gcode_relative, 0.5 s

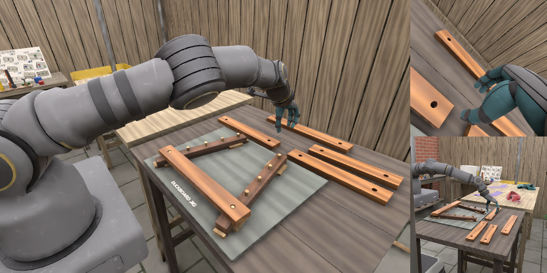R 699 12 75, 0 0 -100, 100 0 0, 44, tips 13 10 105, 18 67 105, 3 68 106. Base. Camera 132 -360 419, 49 72 -50, 81 -59 -6

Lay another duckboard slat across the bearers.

G91 G1 X1.6 Y-0.1 Z-1.3 A0.0 B0.0 C0.0 S44.6
M100 (base) 113.7 1.1 0.1
